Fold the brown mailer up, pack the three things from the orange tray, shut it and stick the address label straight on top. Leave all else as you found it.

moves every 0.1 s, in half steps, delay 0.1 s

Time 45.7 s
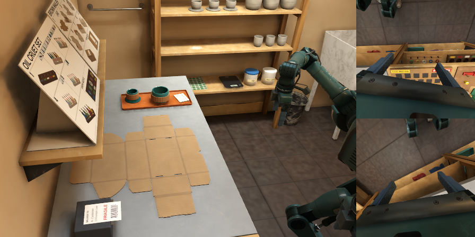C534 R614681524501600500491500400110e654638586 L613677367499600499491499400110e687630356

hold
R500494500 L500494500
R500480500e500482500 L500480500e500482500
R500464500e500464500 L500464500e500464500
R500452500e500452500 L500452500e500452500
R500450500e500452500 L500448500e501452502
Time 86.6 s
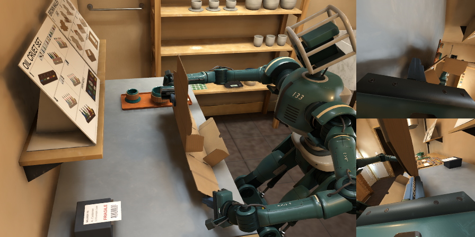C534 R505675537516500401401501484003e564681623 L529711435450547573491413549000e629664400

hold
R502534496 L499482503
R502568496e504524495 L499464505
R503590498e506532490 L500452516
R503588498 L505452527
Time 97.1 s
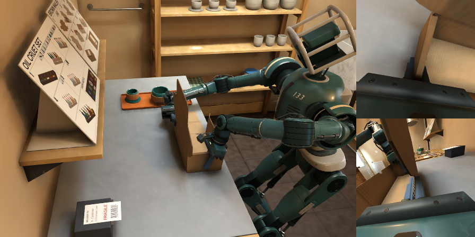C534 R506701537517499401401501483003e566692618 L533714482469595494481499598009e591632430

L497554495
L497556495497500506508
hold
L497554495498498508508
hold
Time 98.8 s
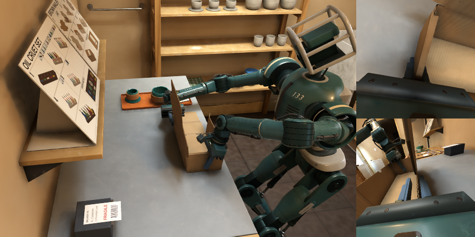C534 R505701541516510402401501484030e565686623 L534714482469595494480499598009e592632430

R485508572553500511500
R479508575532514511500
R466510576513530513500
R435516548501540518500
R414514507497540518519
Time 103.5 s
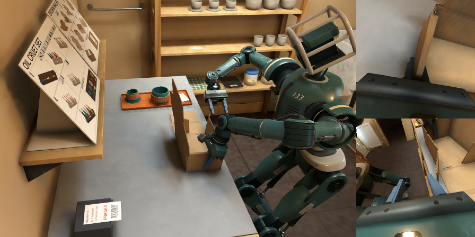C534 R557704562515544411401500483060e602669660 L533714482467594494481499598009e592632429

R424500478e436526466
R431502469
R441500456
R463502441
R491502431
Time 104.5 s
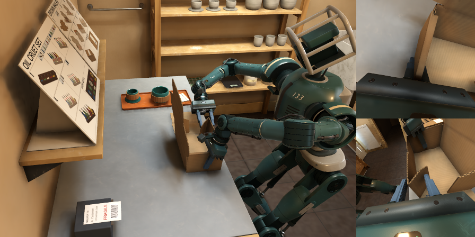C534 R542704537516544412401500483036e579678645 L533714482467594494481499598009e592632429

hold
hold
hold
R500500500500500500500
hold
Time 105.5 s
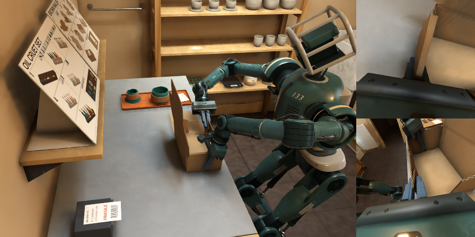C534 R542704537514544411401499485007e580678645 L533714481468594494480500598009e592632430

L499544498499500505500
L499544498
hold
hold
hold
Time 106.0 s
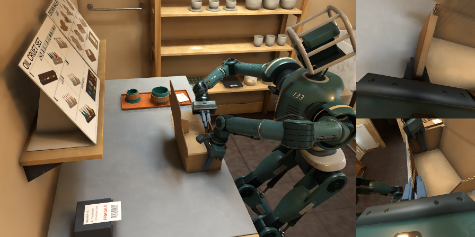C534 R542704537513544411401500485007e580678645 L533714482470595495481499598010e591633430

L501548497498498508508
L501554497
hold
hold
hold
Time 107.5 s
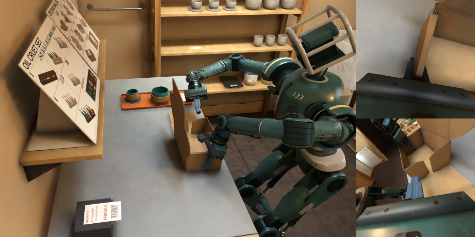C534 R531698560509539408404529503000e588673653 L533714482467594494480500598009e592632430

R451508562499538447500
R454510560500538449500
R461512560500538449500
R469512558500540449500
R478512557503540450500
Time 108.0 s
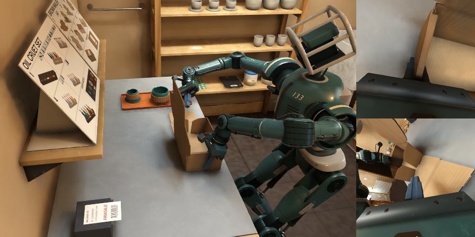C534 R519700576495538407434568531000e590671654 L533714482467594494480499598009e592632430

R484514556504540451500
R487518557504540451500
R488522558503536454500 L498502497
R491534552503524470500 L498472497
R492544542504510486500 L497436499
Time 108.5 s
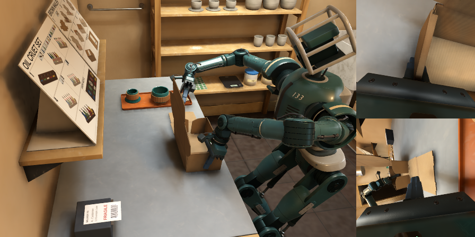C534 R514704591482545413484586548000e596668658 L533714482467594494480499598009e592632430

R496532525 L499412503
R501512506499500498500 L498416504
R504500479 L498446501
R506496459
R507496449501500502500
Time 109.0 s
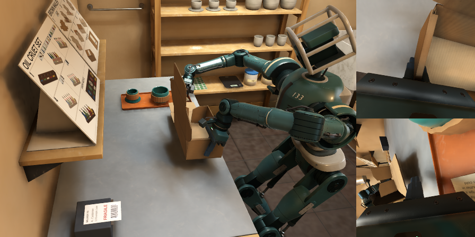C534 R514710595481547414492587549000e596669658 L533696482466594493481500598009e596625429

R509496453
R506498471
hold
hold
hold
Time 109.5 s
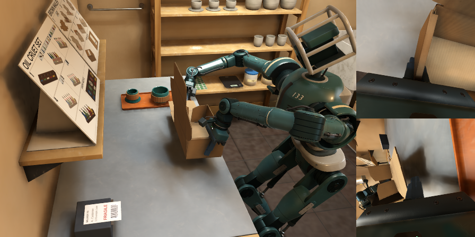C534 R515709586480547414491586549000e596669657 L533696482466594493480500598009e596625429

R504476486
R504450472 L500506500
R506432459 L502534499e492508502
R508434451500500500522 L502568499e482520506
R509456437e487486494 L502586499e479530503
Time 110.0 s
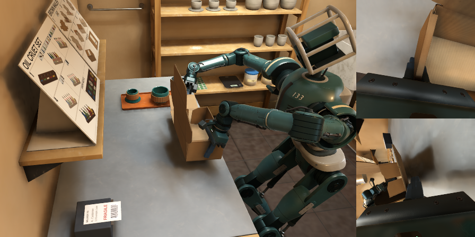C534 R516699580480547414491586550000e596667658 L533701482466594494480499598009e596626429

R513480425 L503584498e477534504
R514496417 L502554499
R515504419498500501521
R499500517500500500500 L497504502500500504500
L501502502
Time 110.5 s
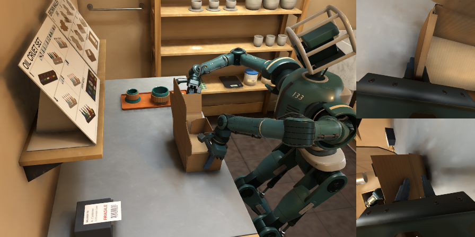C534 R520696561481547414491587549035e590666655 L533713481467594493480500598009e592631430

hold
L499500498
hold
R500500496
R499500470500498500500
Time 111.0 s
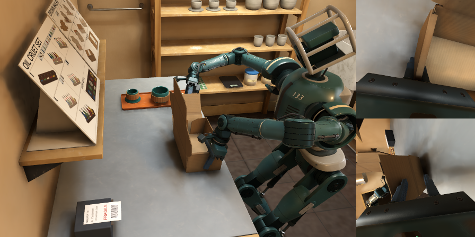C534 R518695569481548414491586550043e592666656 L533713481467594494480499598009e592632429

R499498443500496500500 L500502500
R501500427500496500500 L500504500
R503498426500498500517
R509498429
R512496430501500502500e467490475
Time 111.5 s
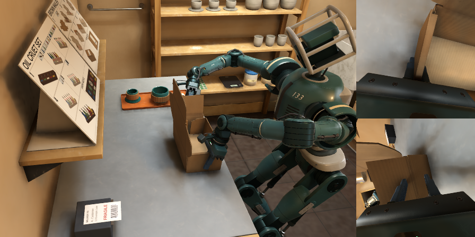C534 R519695554483547414490586549050e585667651 L533714481467594494479499598009e592632429

R513498432504500502500
R511500440511500503500
R509508457526500505500
R505514474542500508500
R504516484552500509500
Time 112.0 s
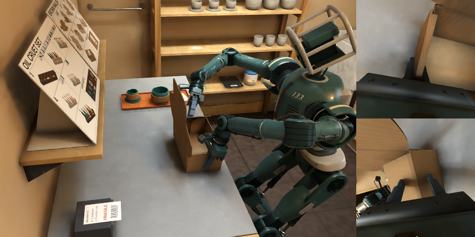C534 R521695540481558420488579560060e577663645 L533714481467594494479499598009e592632429

R501516490553500511500
R500518493553500511500
R501520495553500511491
R499528498552502509500e464452435
R498536501550502510500
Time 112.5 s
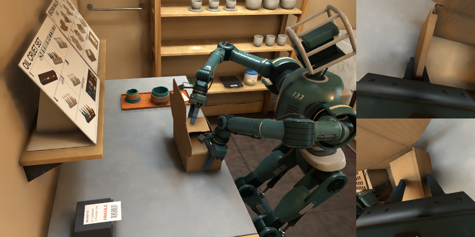C534 R522700537473587458482538590051e565647630 L533714481468595494479500598009e592632430

R499542503546500507500
R497542506542500508487
R496542509539500507500
R499538510532500507500
R500528512518500503500
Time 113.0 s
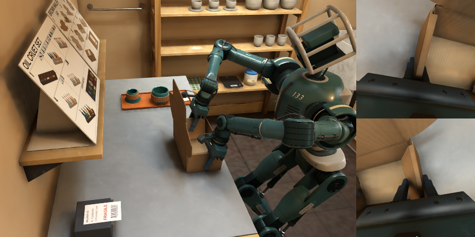C534 R521709538467594488480505598038e560642617 L534714481468595494479499598009e592632430

R498514515507500500488
R496504516
R496500514500500500471
R496500514
R496502514
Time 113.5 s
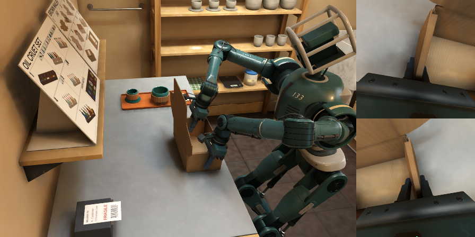C534 R521711541466594491480502598021e559643616 L533714482467594494479499598009e592632430

R498504508504500500500
R498504501
hold
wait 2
R498514501502500499508
R498526501
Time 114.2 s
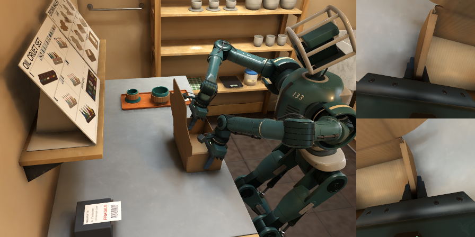C534 R521711542466594492480501598009e560643617 L533714482468595494479499598009e592632430

R499538503
R501542502
R502534503502502499508
hold
R499526503
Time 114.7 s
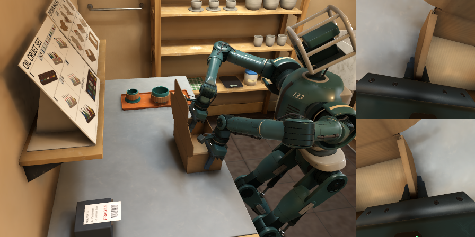C534 R521714542467594493480500598010e559644616 L534714481469595494479499598009e592632430

hold
hold
R497514502499500503490
R497508502499500503514 L495502499500500504515
R497506502
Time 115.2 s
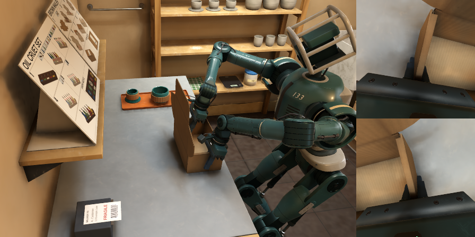C534 R521714542468594493480501598009e559645616 L534714481469595494479499598009e592632430

hold
hold
R500500500502500503516 L500500500498502501516
R500470500e505478501 L502472499
R501434497499500503500e511462503 L500436500499500503500
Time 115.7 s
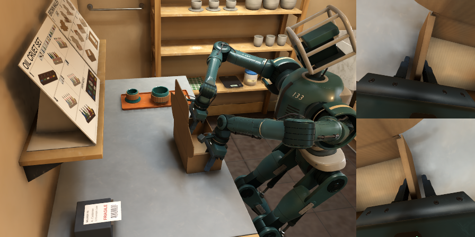C534 R521714542468594494480499598037e559644616 L533713481468595494479499598037e592632429

R501404497 L500406500
R503398501 L502398496500500500540
R499400514498504501500 L510404478503500498540
R501406532499510503500 L521418457507500496540
R499416554499516503500 L536440435510500497540
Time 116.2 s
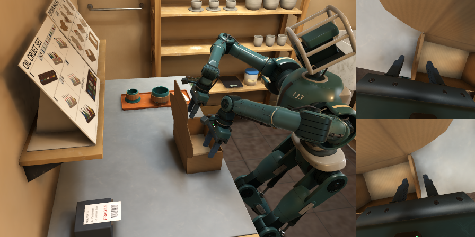C534 R521689544466594493482500598040e563634618 L535690478467594496479497598062e599624426

R498428571502520503500 L544458421513500495540e580514434
R494440585500524504500 L547468414513500495534e584524434
R494452592501526506540 L547470414513502495500e584532441
R491466598501530506540 L549470413513502495500
R488482602501532506540e541504553 L547468411514500492500
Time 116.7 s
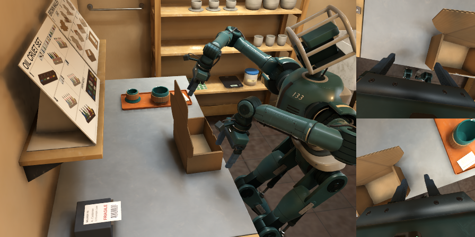C534 R520673565461592501502499600049e572630630 L547679457471595507480487597107e620628410

R485498604501532506540 L546468412514500492500
R484510607501532506540 L547468411513500495500
R483516605501530506539 L547468411513500495500
R484518598501528506500 L544468418512500493500
R490512562500520504500 L528480449
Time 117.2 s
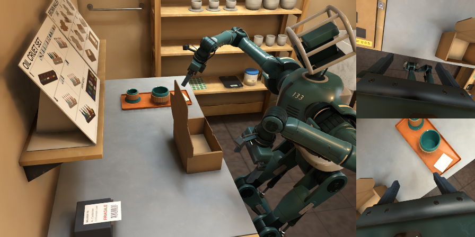C534 R516673592458590513530500596094e582634644 L559670434476595519480476595110e639640401

hold
L498500497500500500500
hold
R500500500
L500502500
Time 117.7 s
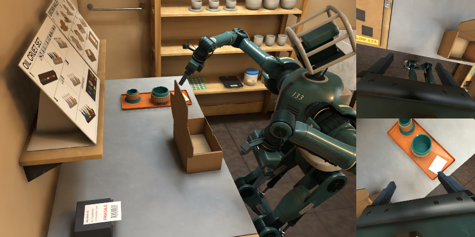C534 R515675597458589516536500593110e584637647 L562669430477595521479474594110e642643400

R500510500e502504499 L500510500e501504502
R500526500e502520499 L500526500e501520502
R500542500e500538500 L500542500e500538500
R500550500e500546500 L500550500e500546500
R500550500e500546500 L500550500e500546500
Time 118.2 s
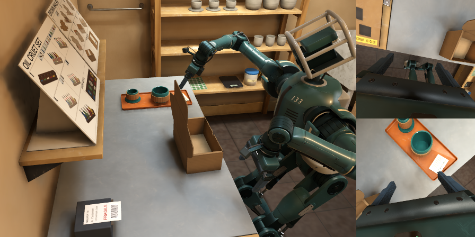C534 R515681597458589516536500593110e585641647 L562675430477595521479474594110e642647400

R500540500e500544500 L500540500e498542501
R500524500e499530498 L500524500e497530502
L500508500
hold
hold
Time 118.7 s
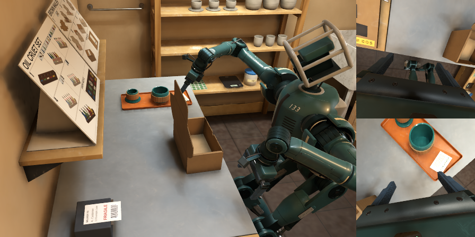C534 R515688597457589516536500593110e585650647 L562682430477595521479474594110e642656400

hold
hold
B502498500
B507492500
B513484501
B520476502
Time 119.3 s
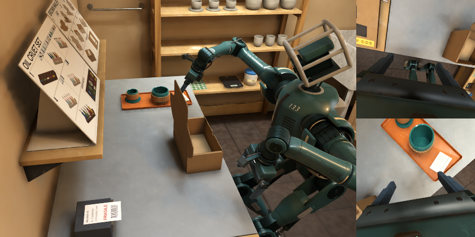C534 R514688598457589516536500593110e583649648 L561682431477595521479474594110e641656401

B524471502
B527468501
B526469501
B524472502
B518478502
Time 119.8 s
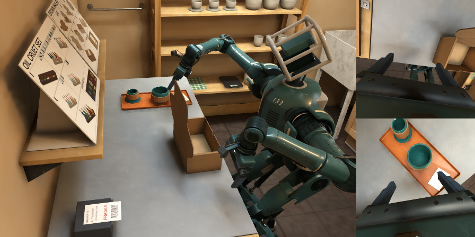C534 R499688610457589516535500594110e569649660 L547682443477595521479474594110e627656413

B512485501
hold
hold
hold
hold
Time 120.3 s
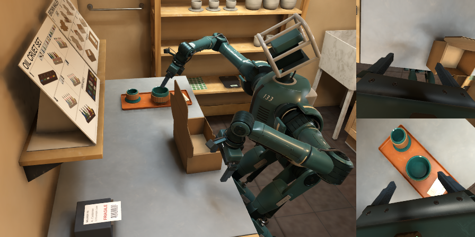C534 R492688615457589516535500594110e562649665 L540682448477595521478474594110e621656419

hold
hold
hold
R489500516
R477504532
